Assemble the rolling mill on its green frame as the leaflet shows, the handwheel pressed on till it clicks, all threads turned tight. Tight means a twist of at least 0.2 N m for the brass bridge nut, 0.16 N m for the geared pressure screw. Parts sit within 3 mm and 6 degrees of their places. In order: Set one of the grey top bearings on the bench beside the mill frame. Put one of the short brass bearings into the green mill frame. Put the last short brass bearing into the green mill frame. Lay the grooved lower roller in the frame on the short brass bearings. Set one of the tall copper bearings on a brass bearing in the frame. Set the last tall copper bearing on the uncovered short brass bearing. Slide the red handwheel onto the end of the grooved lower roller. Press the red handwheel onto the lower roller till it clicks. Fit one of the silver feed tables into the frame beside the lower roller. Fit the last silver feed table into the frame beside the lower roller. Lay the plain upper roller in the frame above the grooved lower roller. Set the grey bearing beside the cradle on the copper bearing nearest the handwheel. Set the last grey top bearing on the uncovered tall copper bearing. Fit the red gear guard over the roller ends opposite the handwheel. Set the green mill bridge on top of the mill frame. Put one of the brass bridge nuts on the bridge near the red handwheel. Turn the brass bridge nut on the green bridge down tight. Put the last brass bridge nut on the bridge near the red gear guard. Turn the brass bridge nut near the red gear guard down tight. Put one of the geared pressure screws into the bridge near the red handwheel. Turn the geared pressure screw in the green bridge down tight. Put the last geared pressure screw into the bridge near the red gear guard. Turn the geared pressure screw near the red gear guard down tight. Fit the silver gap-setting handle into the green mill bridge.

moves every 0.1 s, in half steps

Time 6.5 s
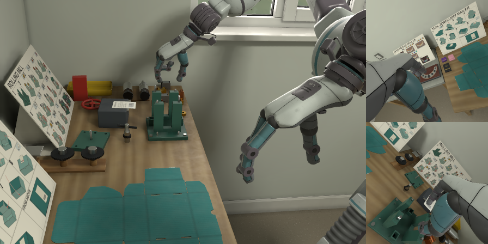C527 R489629595494598519404499473034t522520653i522594654m508554593e606522643 L546590400500600500594500534119t521513652i530370654m506370654e666511346

R491530620515506502500
R492532621515506502500i500501500
R492532621515506505500
R491532620514506504500
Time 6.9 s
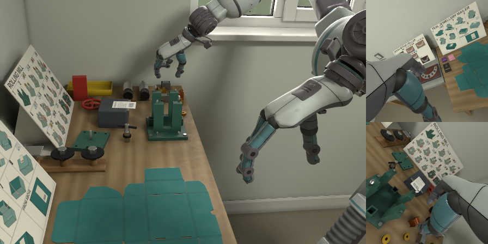C527 R487636623492595529403499477036t522519654i522596655m508554593e608522644 L546590400500600500594500534119t521513652i530370654m506370654e666511346

R491532620514506504500
R491530620514506504500
R491530620513504502500
R489532621511504501500e477508501
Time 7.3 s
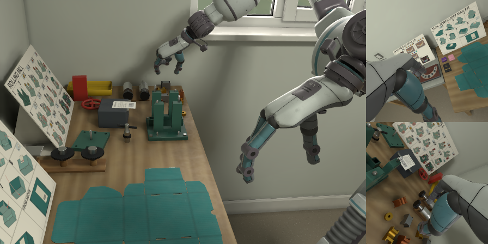C527 R486643650492592538402500480036t522519654i522597655m508554593e607525645 L546590400500600500594500534119t521513652i530370654m506370654e666511346

R489534621510504502500e472512501
R491534620507504502500e474522507
R491536614507502502500e473528508
R492538606507502502500e470532508
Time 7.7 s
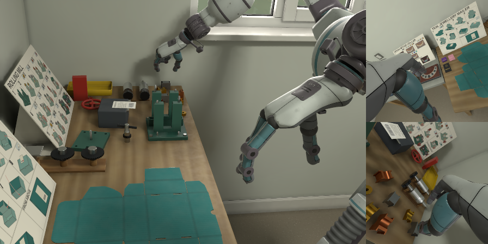C527 R484650676492590543402500483036t522519654i522597655m508554593e600528645 L546590400500600500594501534119t521513652i530370654m506370654e666510346

R494540593e468536509
R494540575504502502500e474540512
R494542556e485544516
R496540535e497548521
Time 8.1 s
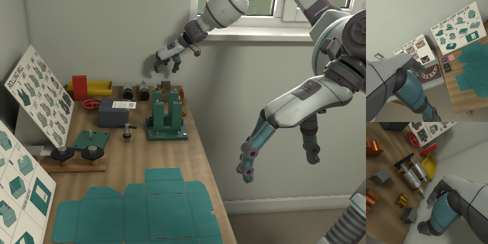C527 R483660693493589545401500484036t522519654i522597655m508554593e592535646 L546590400500600500594500534119t521513652i530370654m506370654e666510346

R497534518503500500500e509546522
R498524507e512534516
Re508518509
hold
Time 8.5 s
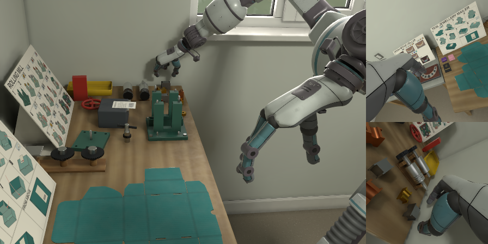C527 R482665696493588546401500484036t522519654i522597655m508554593e593541649 L546590400500600500594500534119t521513652i530370654m506370654e666510346

hold
R502504499
R503512497
R505522493
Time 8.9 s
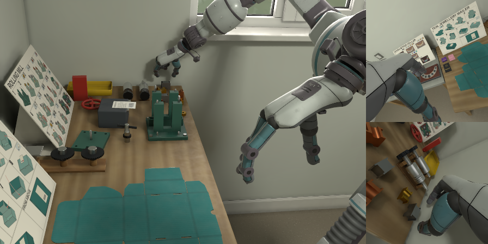C527 R483666695493588547401500484036t522519654i522597655m508554593e594543650 L546590400500600500594500534119t521513652i530370654m506370654e666510346

R505530490500502500500
R506536492
R502534496
R500528497
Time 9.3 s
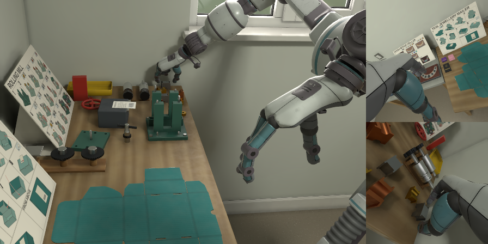C527 R484673694493588546401500485036t522519654i522597655m508554593e598551654 L546590400500600500594500534119t521513652i530370654m506370654e666510346

R500522500
R500516500
hold
hold
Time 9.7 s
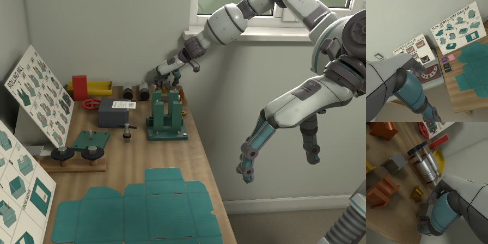C527 R483676693493588547401500485036t522519654i522597655m508554593e598554655 L546590400500600500594500534119t521513652i530370654m506370654e666510346

hold
Rt500505500i500497500
Rt500506499i500495500
Rt499506499i500495500
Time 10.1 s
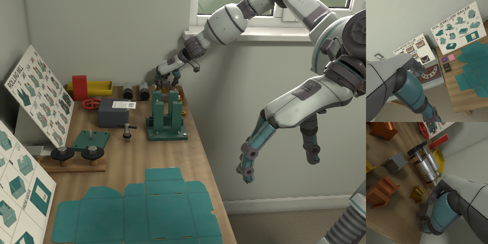C527 R484676693493588547401500485030t522524653i522593655m508554593e598554655 L546590400500600500594500534119t521513652i530370654m506370654e666510346

Rt499505500i500495500
Rt500503500i501495500
Rt500503500i500495500
Rt500504500i500495500
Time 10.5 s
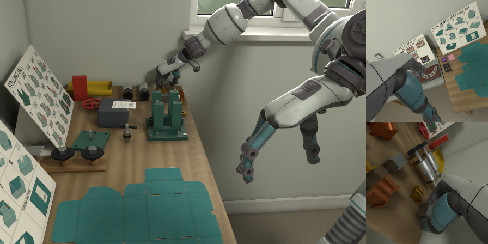C527 R484676694493588547401500485023t521528653i522588655m508554593e598554655 L546590400500600500594500534119t521513652i530370654m506370654e666510346

Rt500504500i500495500
Rt500504500i501495500
Rt500504500i501494500
Rt500504500i500499500
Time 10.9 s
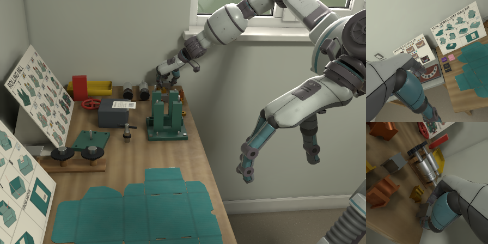C527 R483676694493588547401500485015t521533653i523583655m508554593e598554655 L546590400500600500594500534119t521513652i530370654m506370654e666510346

Rt500504500
Rt501509498i501489497m500500499
Rt502518495i503478494m500500496
Rt503527491i505470490
Rt502524492i504474491m500500496
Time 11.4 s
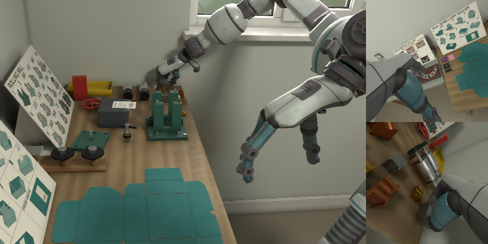C527 R483676694493588547401500485012t522535653i523580655m508554590e598554655 L546590400500600499594500534119t521513652i530370654m506370654e666510346

Rt501517495i503482494m500500496
Rt501512497i502486496m500500496
Rm500500496
Rm500500496
